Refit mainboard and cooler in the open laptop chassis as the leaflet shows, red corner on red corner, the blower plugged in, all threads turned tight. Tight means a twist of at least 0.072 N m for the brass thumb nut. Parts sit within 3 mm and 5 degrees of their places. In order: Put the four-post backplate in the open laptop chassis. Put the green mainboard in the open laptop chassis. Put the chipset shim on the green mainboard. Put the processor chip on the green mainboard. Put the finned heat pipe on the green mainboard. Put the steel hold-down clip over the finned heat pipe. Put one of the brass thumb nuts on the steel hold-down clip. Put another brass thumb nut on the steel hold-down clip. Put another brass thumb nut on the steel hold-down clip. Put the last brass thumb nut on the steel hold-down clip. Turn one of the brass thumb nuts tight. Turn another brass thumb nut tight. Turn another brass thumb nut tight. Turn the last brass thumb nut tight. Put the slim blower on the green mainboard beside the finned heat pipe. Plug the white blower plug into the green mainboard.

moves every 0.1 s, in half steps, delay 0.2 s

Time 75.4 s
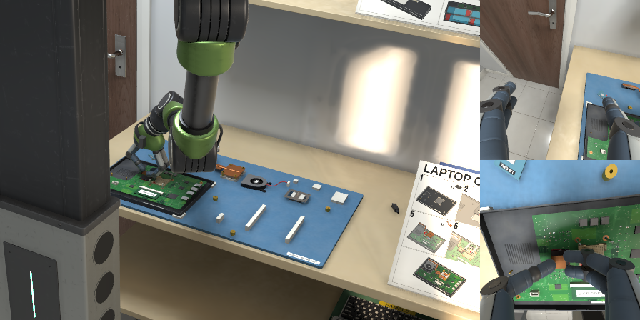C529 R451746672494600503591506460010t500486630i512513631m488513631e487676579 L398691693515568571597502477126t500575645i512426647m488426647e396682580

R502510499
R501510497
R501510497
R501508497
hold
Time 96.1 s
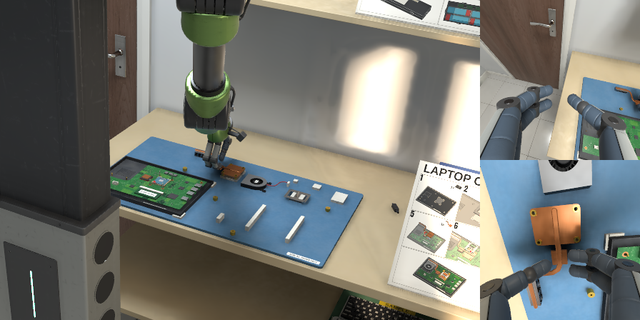C529 R501746692502600504460505409022t500480630i512519631m488519631e493657594 L398678693516568571597503476022t500520645i512481647m488481646e396669580

R501500497500500500500
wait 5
R502498499
hold
L501498497
hold
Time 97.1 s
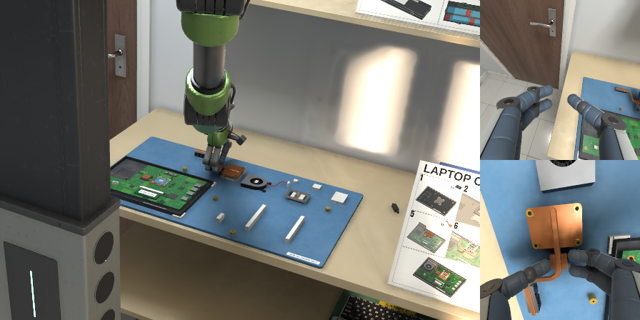C529 R501748692502600504460505409022t500480630i512519631m488519631e493656595 L399678693516568571597503476022t500520645i512481647m488481646e396669580

hold
Rt500505500i500495500m500495500
hold
Rt500505500i500495500m500495500
Rt500505500i500500499m500500499
Rt500501500i500499500m500499500
Rt500504498i500496498m500496498
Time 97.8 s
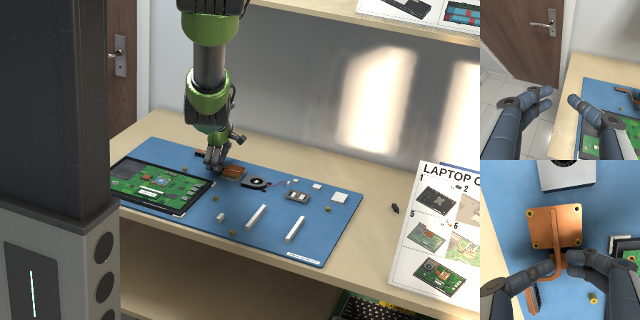C529 R502748692502600504460505409014t500484630i512515631m488515631e494656596 L399678693516568571597503476022t500520645i512481647m488481646e396669580

Rt500506496i500492497m500492497
Rt500509494i500491496m500491496
hold
Rt500510494
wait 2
R498476496
R490452494
R464434483
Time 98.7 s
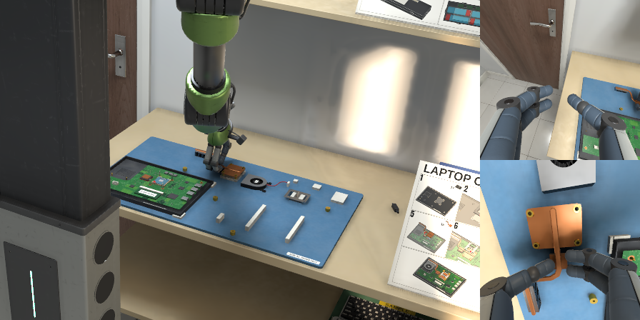C529 R502748692502600504460505409014t500484630i512515631m488515631e494656596 L399678693516568571597503476022t500520645i512481647m488481646e396669580

R433432467
R407444456
R394458452
R386474451
R386486451
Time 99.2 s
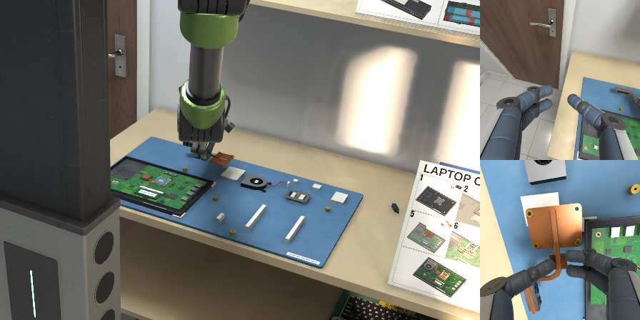C529 R490736687503600504460505409014t500484630i512515631m488515631e491661586 L399678693516568571597503476022t500520645i512481647m488481646e396669580

R386500451
R386508451
R387520448
R391526451498498501500
R413538459
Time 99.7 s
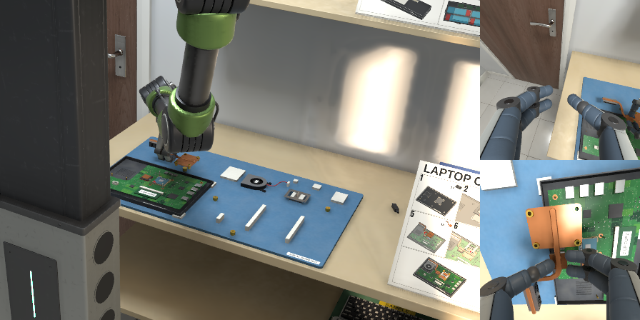C529 R466735677503600504460505409014t500484630i512515631m488515631e484663578 L399678693515568571597503476022t500520645i512481647m488481646e396669580

R440542472
R471534483
hold
hold
hold
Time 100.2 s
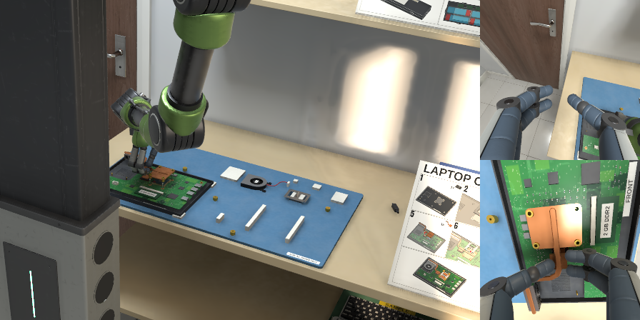C529 R451743671503600503460504408014t500484630i512515631m488515631e478663578 L398678693516568571597503476022t500520645i512481647m488481646e396669580

hold
hold
R501500497503500501500
R501504497504502503500
R503508496
R503510496504502503500
